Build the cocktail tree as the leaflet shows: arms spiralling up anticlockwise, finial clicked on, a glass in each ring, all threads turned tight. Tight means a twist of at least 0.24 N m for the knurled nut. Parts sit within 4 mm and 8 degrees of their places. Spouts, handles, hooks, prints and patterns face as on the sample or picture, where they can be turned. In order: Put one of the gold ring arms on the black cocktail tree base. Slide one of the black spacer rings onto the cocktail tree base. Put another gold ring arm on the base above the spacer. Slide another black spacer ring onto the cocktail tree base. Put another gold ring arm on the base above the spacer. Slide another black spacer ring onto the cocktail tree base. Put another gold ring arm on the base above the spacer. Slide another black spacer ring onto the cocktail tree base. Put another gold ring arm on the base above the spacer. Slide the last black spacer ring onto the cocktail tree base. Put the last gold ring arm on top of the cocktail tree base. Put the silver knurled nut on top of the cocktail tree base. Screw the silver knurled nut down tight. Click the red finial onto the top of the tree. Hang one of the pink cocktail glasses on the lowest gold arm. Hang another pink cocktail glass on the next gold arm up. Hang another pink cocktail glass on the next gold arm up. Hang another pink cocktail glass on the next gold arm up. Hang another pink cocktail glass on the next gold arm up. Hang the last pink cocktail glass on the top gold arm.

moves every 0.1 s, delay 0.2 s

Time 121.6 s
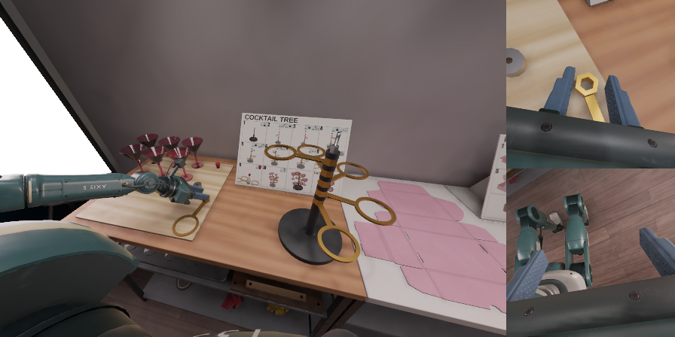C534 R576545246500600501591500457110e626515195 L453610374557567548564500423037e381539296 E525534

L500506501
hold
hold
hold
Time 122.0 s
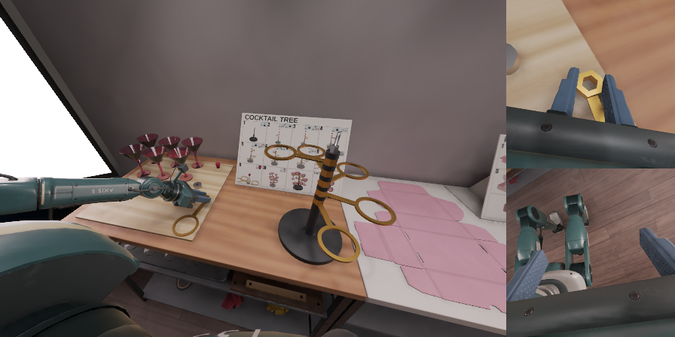C534 R576545246500600501591500457110e626515195 L454614375557567548564500423027e382540297 E525534

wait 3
L500501500
hold
hold
L500491500
L501480499499501500500
L507468496500503500500
L515460492500506500500
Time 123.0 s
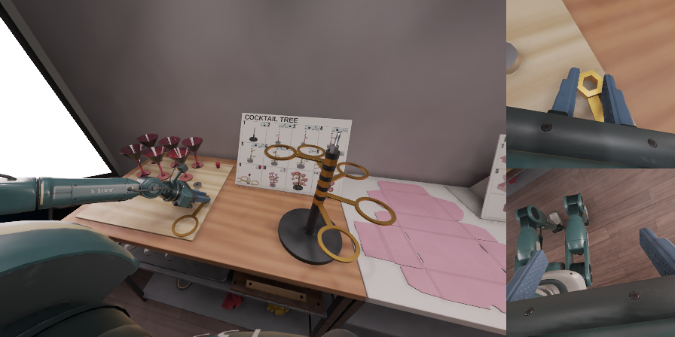C534 R576545246500600501591500457110e626515195 L454611374557567548564500423027e381539296 E525534

L522455489500507500500
L526453486500508500500
L528454485500508500500
L528454485500508500500
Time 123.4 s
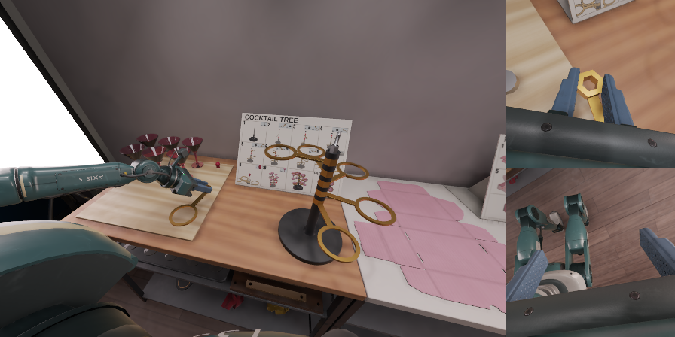C534 R576545246500600501591500457110e626515195 L462591370561567542556500417027e380536293 E525534

L529454484500509499500
L529455484500509499500
L529456484500508500500
L531457484500508500500
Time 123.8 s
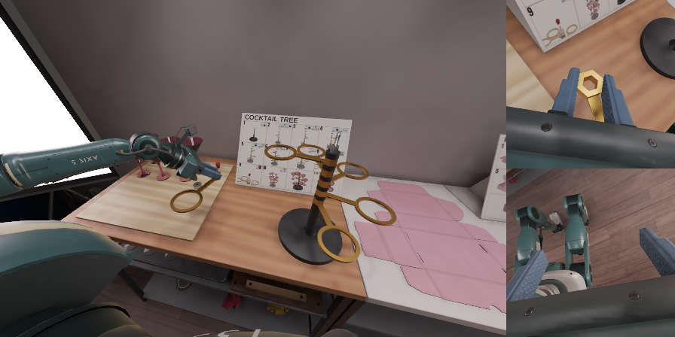C534 R576545246500600501591500457110e626515195 L473573364566567535546500411027e381537296 E525534

L533458484500509500500
L534459483500509500500e521502531
L536462483500509500500e525498532
L538463483500509499500e530497534
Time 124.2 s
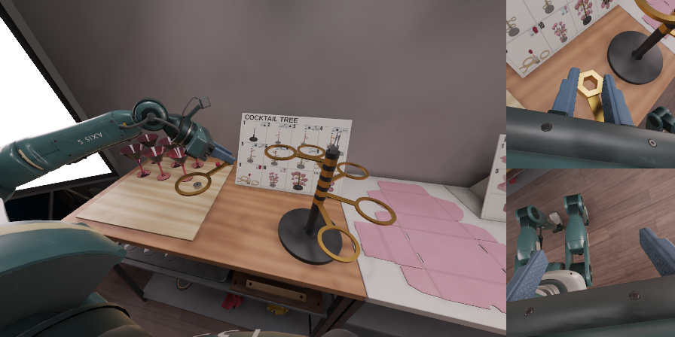C534 R576545246500600501591500457110e626515195 L487554356569567526534500406027e389539308 E525534

Re499501500 L540466483499509499500e535496534
L542468482499509500500e540493533
L544471481500509500500e542489530
L546474481500509500500
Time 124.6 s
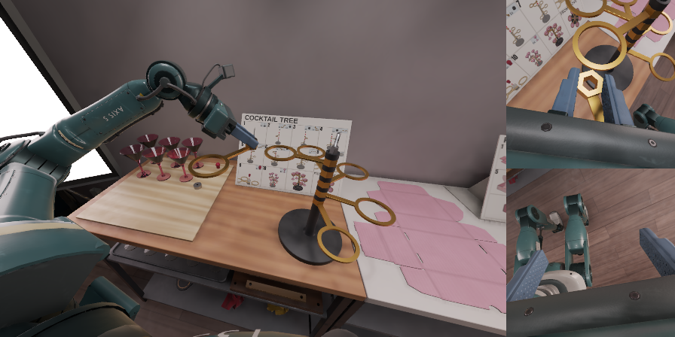C534 R576545246500600501590500457110e626515195 L505538349573567515521499402027e404537323 E525534

L545476482500509500500
L542477483500509499500
L532482487500507499500
L522487492500505500500
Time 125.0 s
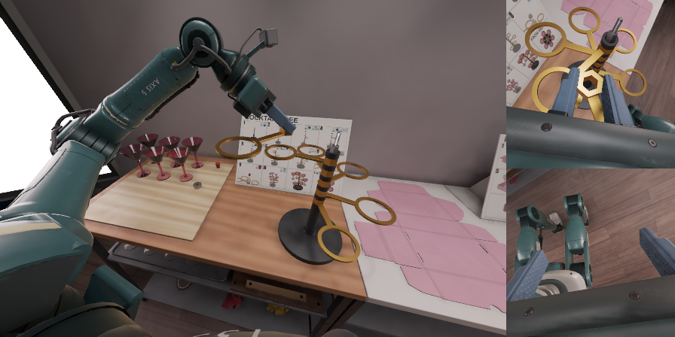C534 R576545246500600501591500457110e625514195 L526526340574567504506500400027e424531333 E525534

L510493497
hold
hold
hold
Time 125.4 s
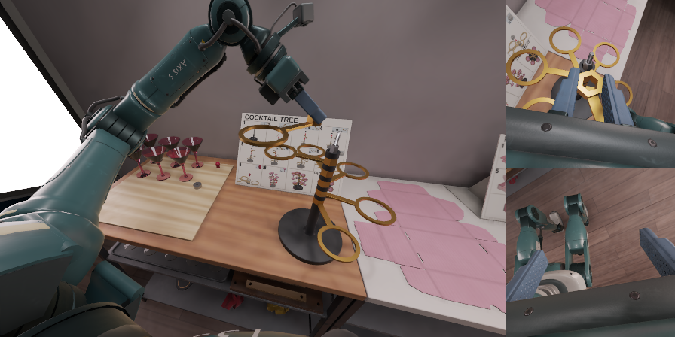C534 R576545246500600501591500457110e625514195 L533522338574567501501500400027e430528335 E525534

L500500500
L505500500
L512501500
L522502500
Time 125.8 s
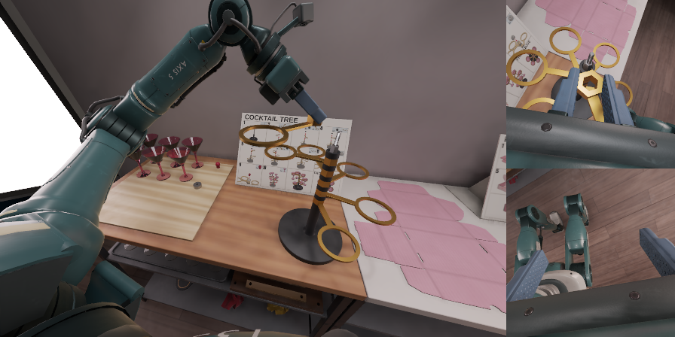C534 R576545246500600501591500457110e626515195 L533522338574567501501500400027e431528335 E525534

L531503500
L529509500501500499500
L518518500
L507523501
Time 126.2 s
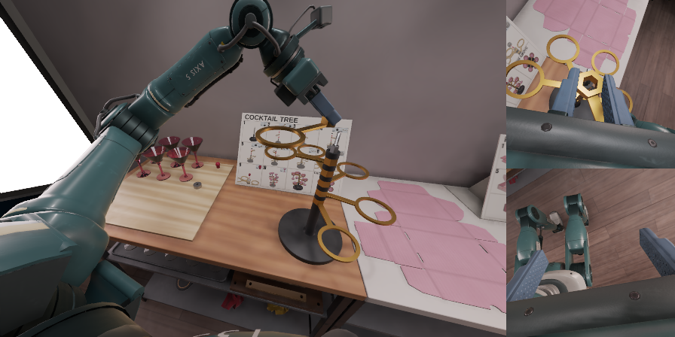C534 R576545246500600501591500457110e625514195 L545525338574567501501500400027e440528336 E525534

L501521501
L499517500
L499514499
L500512500
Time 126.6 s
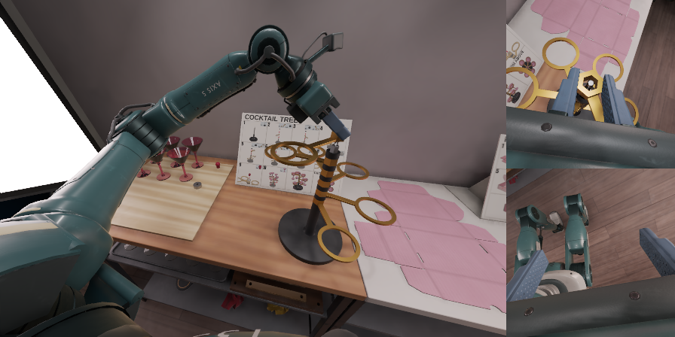C534 R576545246500600501591500457110e625515195 L547533338575566501501501400027e439533337 E525534

L500512500
L499509500
L499504500
hold
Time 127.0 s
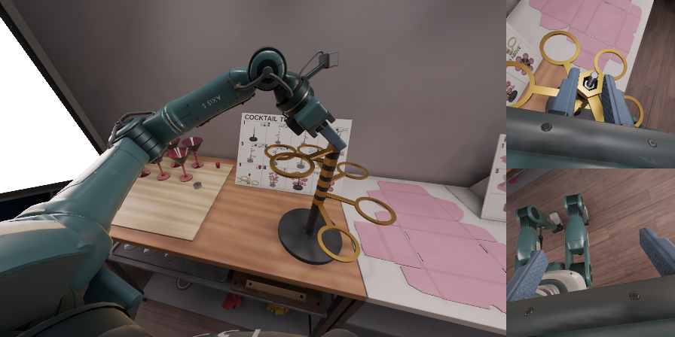C534 R576545246500600501591500457110e625514195 L547538338575566501501501400027e438535337 E525534

hold
L499502500500501501511
hold
hold
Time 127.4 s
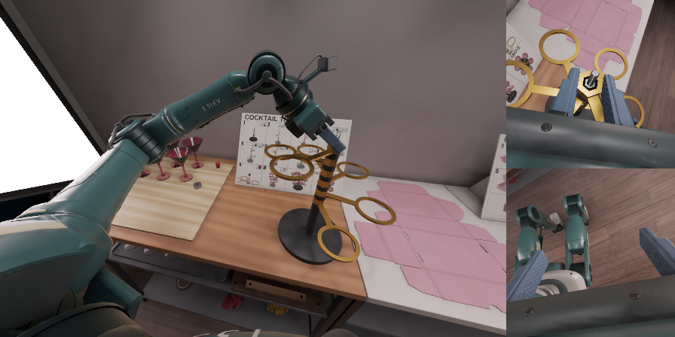C534 R576545246500600501591500457110e625515195 L546539338575566501501501400033e438536337 E525534

L499499500500499500510
L494494500
L486488501
L475484503500495502500
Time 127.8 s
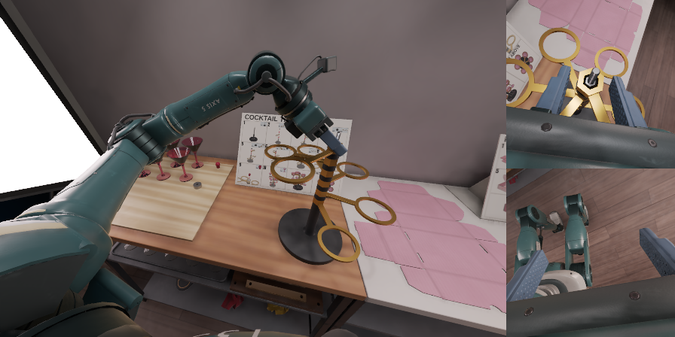C534 R576545246500600501591500457110e625515195 L544537338575566502501501400048e437535336 E525534

L467484508499490503500
L461489514499486503500
L456496520499483503500e465492488
L456499522499482503500
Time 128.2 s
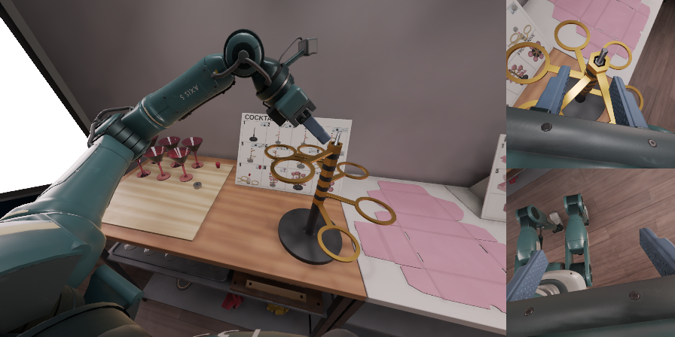C534 R576545246500600501591500457110e625515195 L531532342572569511515500401048e427532334 E525534

L457501522499481504500
L459501521499482504500
L460502520499482503500
L460502519498482503500
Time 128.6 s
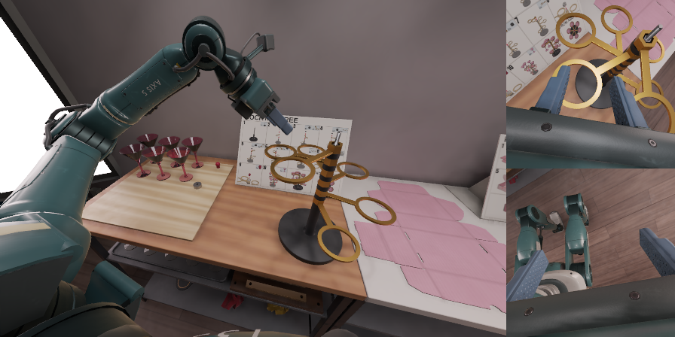C534 R576545246500600501591500457110e625515195 L512532351563572529542500409048e414530328 E525534

L461504518498482503500
L463506516498482503500
L463508514498482503500
L463509513498482502500
